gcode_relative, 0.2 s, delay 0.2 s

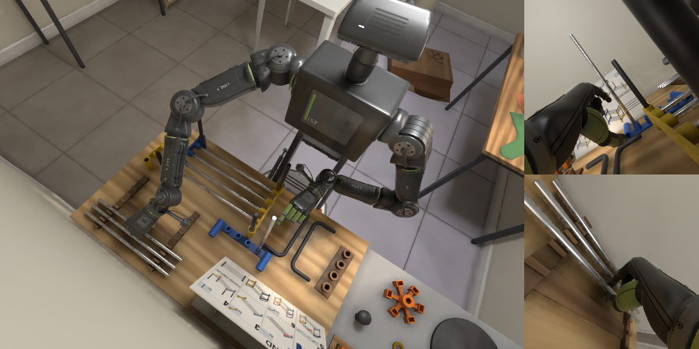R 641 -372 24, 9 -42 -90, 99 0 10, 0, tips 15 35 124, 16 57 125, 7 44 65, -10 41 58, -21 40 52. L 340 40 122, 75 -13 -64, -63 11 -77, 50, tips 15 -3 124, 15 -91 125, 7 -44 74, -10 -41 66, -21 -39 59. Base. Camera 682 55 1037, -43 -17 -89, -55 83 11

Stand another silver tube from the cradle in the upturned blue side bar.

T1 G91 G1 X0.0 Y-0.1 Z2.2 A0.0 B0.0 C0.0 S0.0
T1 M100 (little) -0.5 1.3 -0.6
T2 G91 G1 X0.0 Y0.0 Z0.0 A0.0 B0.0 C0.0 S49.4
